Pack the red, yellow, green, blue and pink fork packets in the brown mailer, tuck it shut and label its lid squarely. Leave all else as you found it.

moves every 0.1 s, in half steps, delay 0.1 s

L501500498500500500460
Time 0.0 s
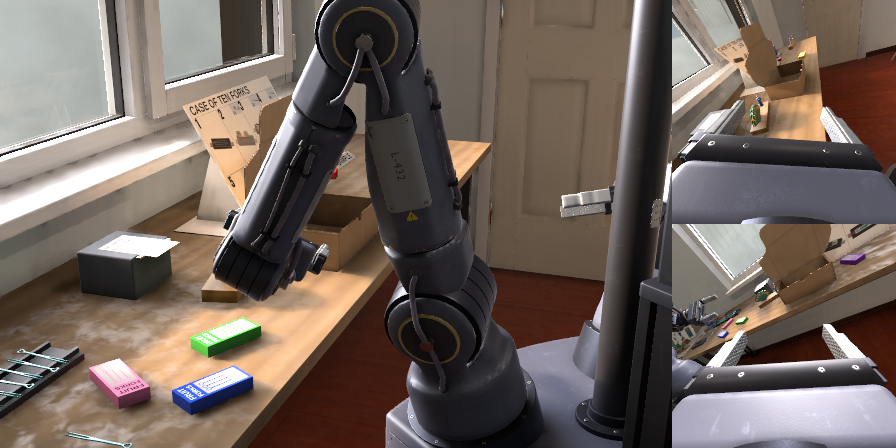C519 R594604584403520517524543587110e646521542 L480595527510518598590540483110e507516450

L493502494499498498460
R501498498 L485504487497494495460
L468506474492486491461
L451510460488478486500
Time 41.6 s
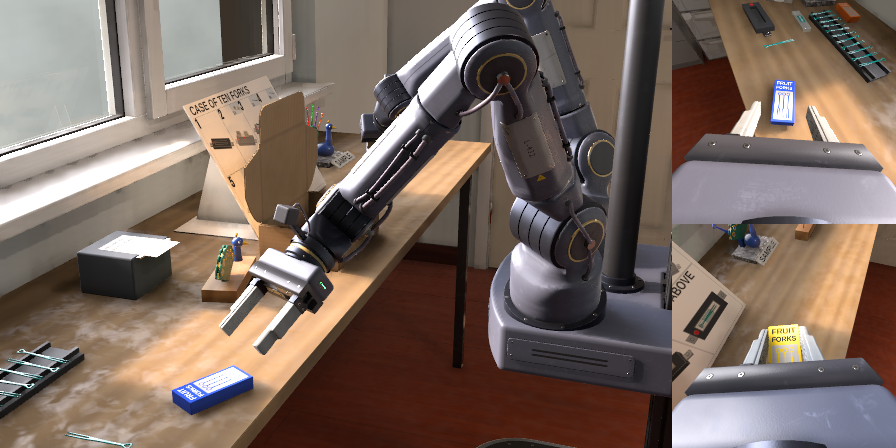C519 R522606701489564576599500514042e586517642 L467621496440558445433500574066e547529502

R458484425500462500500
R458486423499462502500
R458490425498462501500
R456492422498462499500
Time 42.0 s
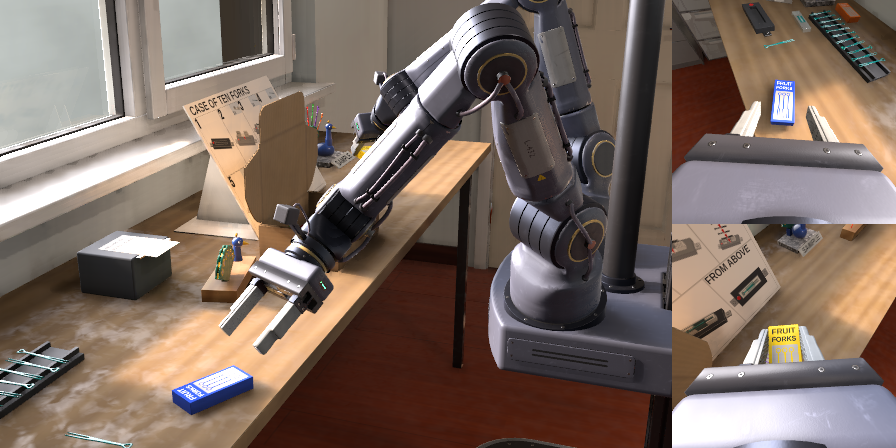C519 R513603685469564570591500541042e591515640 L467621496440558445433500574066e547529502

R458496425500464500500
R457496420500462500500
R459500421500462500500e498500485
R461504422499462502500e494502484
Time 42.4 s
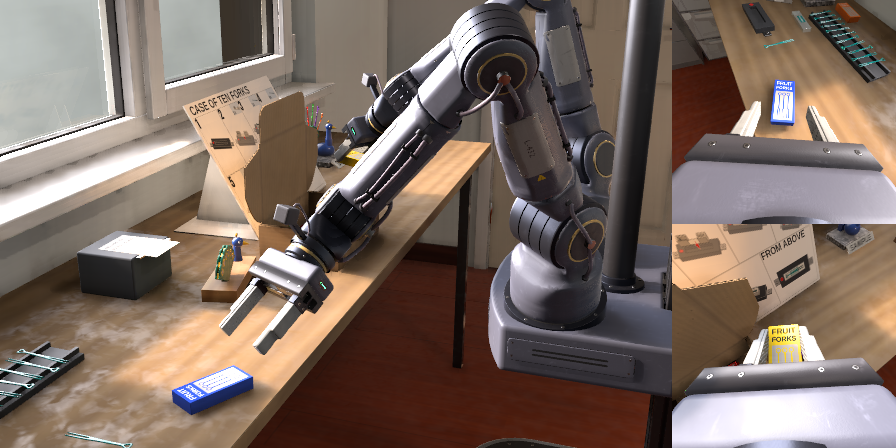C519 R503602669451564559577499564042e592515639 L467621496440558445433500574066e547529502

R461510422499462502500e490502485
R461514422500462500500e484504485
R460520423498462499500e478506481
R465524429498464499500e477508481
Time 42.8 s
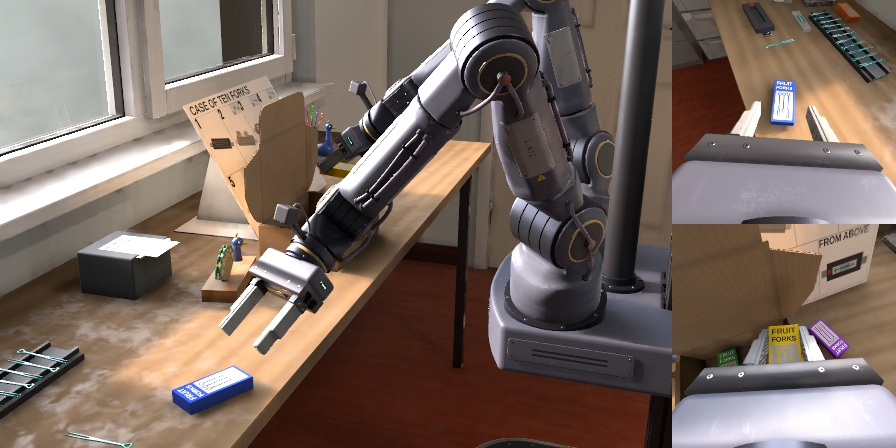C519 R494604652437564544556499583042e590515635 L467621496440558445433500574066e547529502

R476524447499472502500e478508483
R487520467499480502500e483508489
R496512486
R501504496500496500500
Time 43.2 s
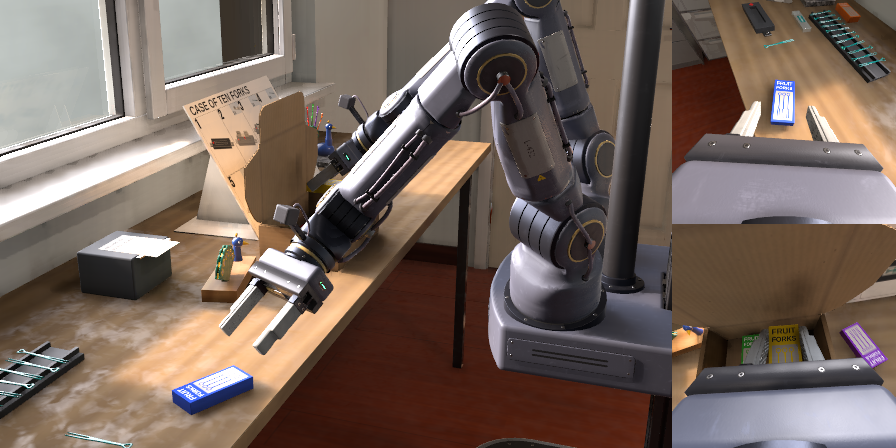C519 R488609640429564529538500593042e585517632 L467621496440558445433500574066e547529502

hold
hold
R497508503
R490520505
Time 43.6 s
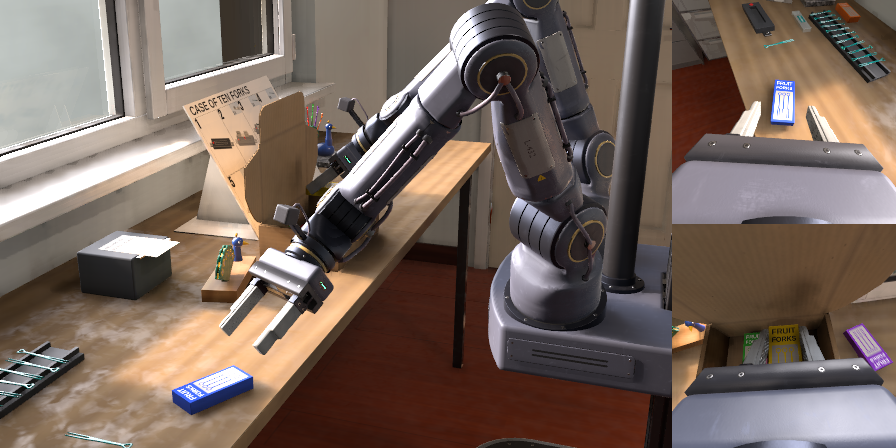C519 R487610640428564528536500593042e584518631 L467621496440558445433500574066e547529502

R483538508
R478552510500498500500
R481554509
R488548507
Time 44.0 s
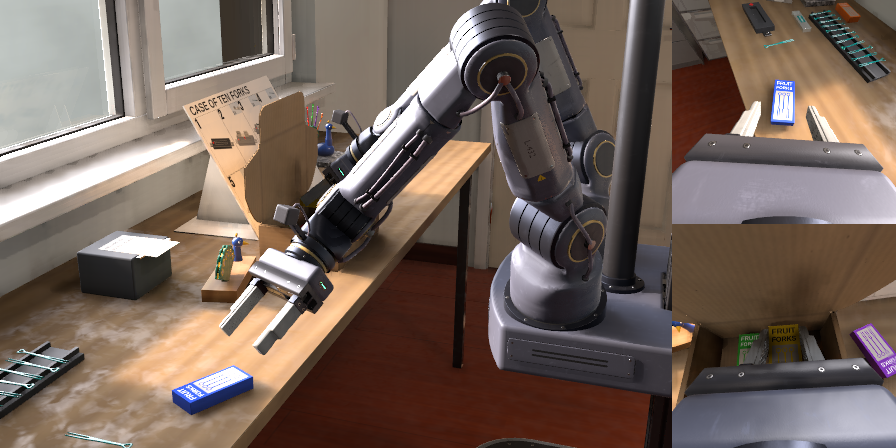C519 R484617641429564528536499593042e578521629 L467621496440558445433500574066e547529502

R493538502
R497534503498500499514
R499524502
R501514502
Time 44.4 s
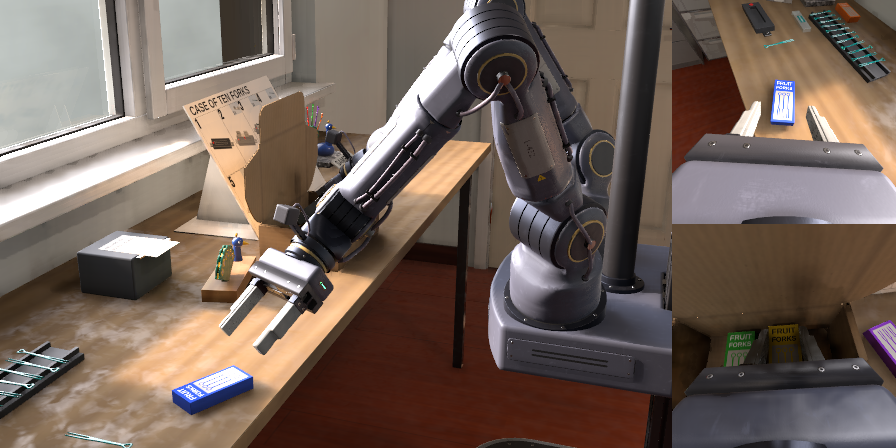C519 R481627642429565527535500594042e570526631 L467621496440558445433500574066e547529502

R502506501
hold
hold
hold
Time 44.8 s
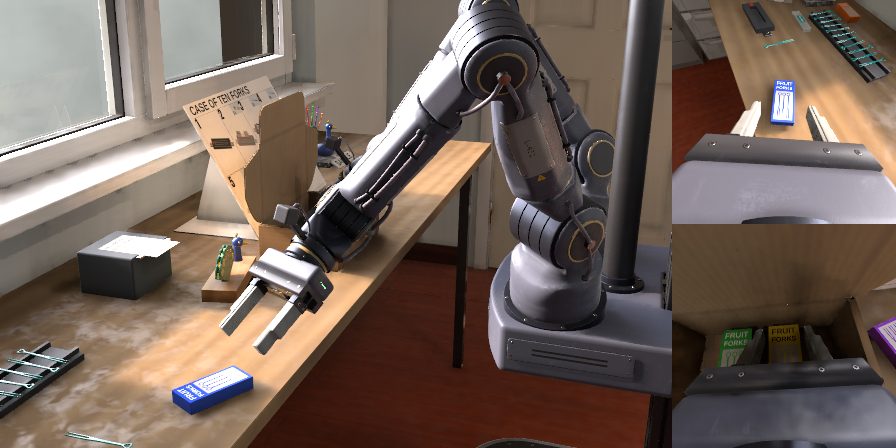C519 R481629642429565527535500594056e568527632 L467621496440558445433500574066e547529502

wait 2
L492506493
L482516482
L466532467
L456540458
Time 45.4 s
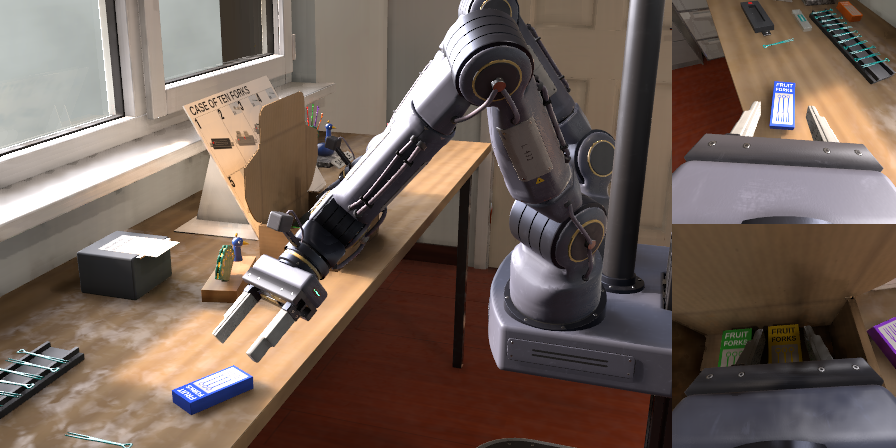C519 R481629642429565527535500594056e568527632 L464624494440558445433500574066e545530501

L455542455
L463534464499500502469
L474524474
L484514485
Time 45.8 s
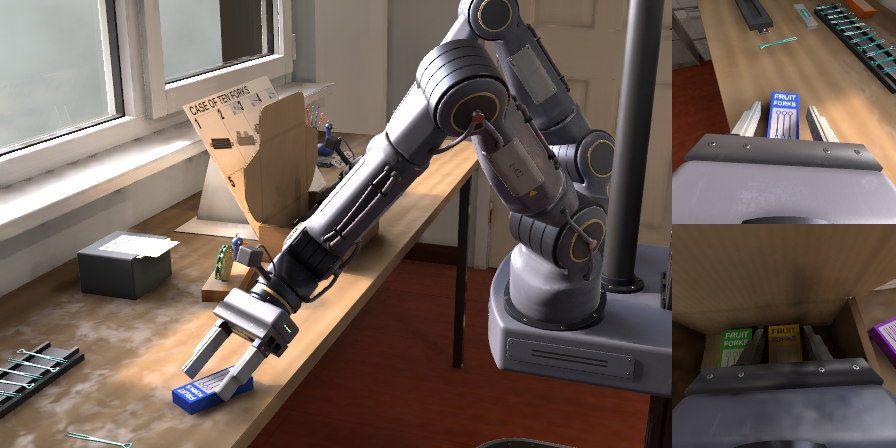C519 R481629642429565527535500594056e568527632 L454633485440557445432500574066e537538497

L492504491
hold
hold
hold
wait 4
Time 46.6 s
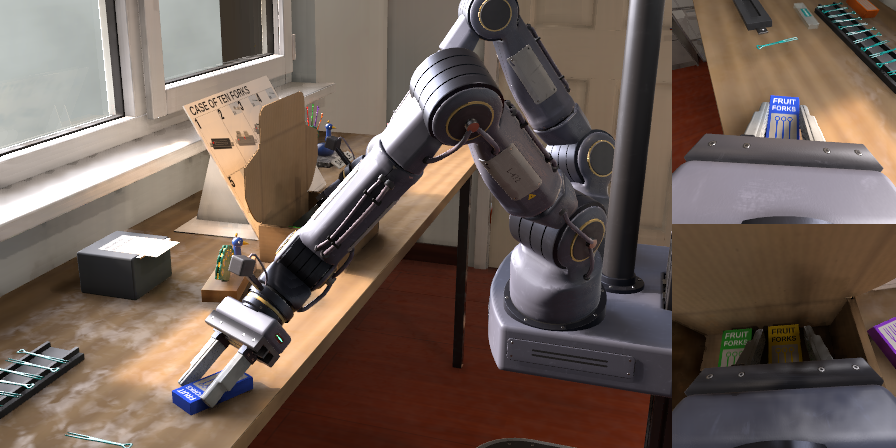C519 R481629642429565527535500594056e568527632 L453634483439557445433500574042e535541496

L503498503
hold
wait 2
R504480501 L503486503
R509458498 L507470506
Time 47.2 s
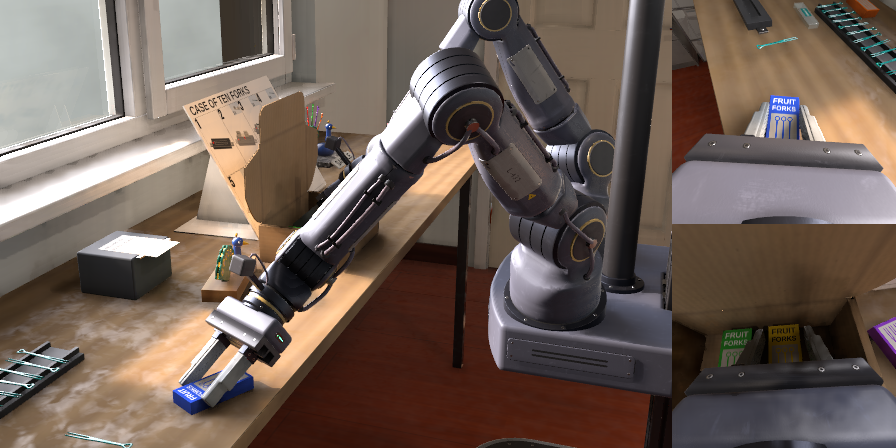C519 R481629642429565527535500594056e568527632 L453634483439557445433500574042e535541496

R527432493e560464480 L511444514500504500500
R541416487499498502484e583456487 L516426524500508500500
R548420493499488502500 L519424547500514500500
R546438505498478499500 L520432573500520500500
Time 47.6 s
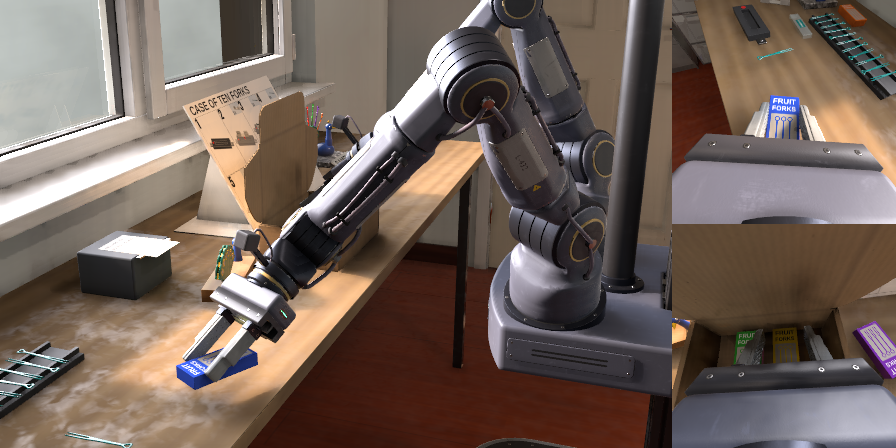C519 R486616640428564526535500594056e580520630 L455624486438557446435500576042e542533499

R546452520496470499500 L521444592500522500500
R543462523494466498500 L520458594500522500500
R537472523494470498500 L518470580500518500500
R528478519494476498500e537490480 L514478565500514500500
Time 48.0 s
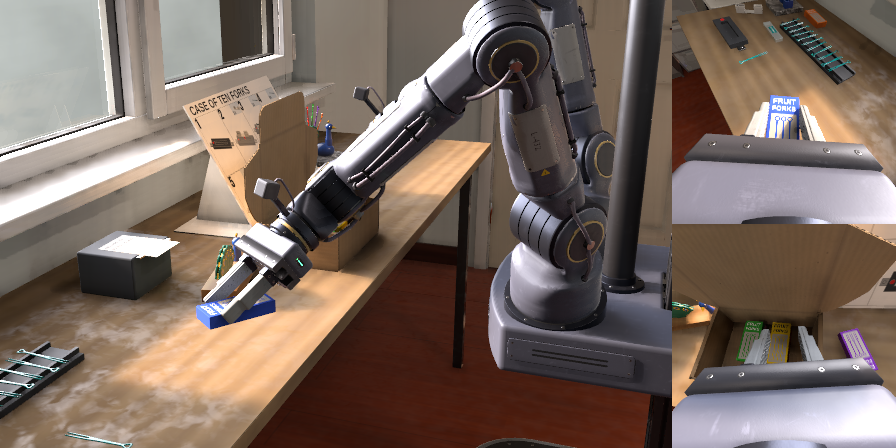C519 R496605643425565510515503599040e597514642 L459612504430557456447500585042e551525505

R524480518497480497500e526492454 L513484556500512500500
R526472518497476497500e528494471 L513482562500516500500
R536470532497472495500e532496503 L517480584500520500500
R542464540498466493500 L520478600500522500500
